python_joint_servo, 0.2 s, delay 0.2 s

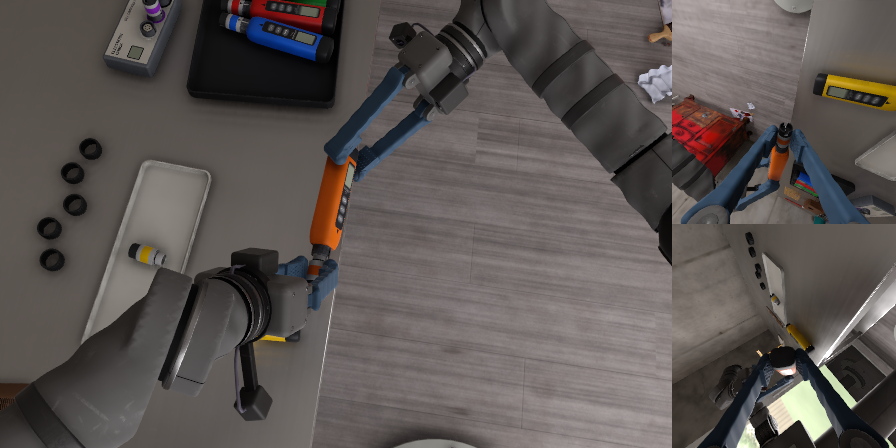R joints 62 11 -39 42 148 -116 -120, 621 4 125, -31 89 -33, -19 -40 -90, 34. L joints 95 52 -100 120 -108 57 -157, 504 95 122, 23 -50 -83, 53 78 -32, 20. Camera 326 142 798, 31 -13 -94, -37 -93 1
right.servo_j([1.077, 0.189, -0.673, 0.737, 2.583, -2.025, -2.093])
right.gripper.move(0.034)
left.servo_j([1.650, 0.913, -1.746, 2.088, -1.879, 1.003, -2.741])
left.gripper.move(0.020)

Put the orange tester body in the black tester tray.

right.servo_j([1.077, 0.185, -0.675, 0.732, 2.587, -2.032, -2.094])
right.gripper.move(0.000)
left.servo_j([1.650, 0.905, -1.741, 2.076, -1.880, 0.997, -2.743])
left.gripper.move(0.000)
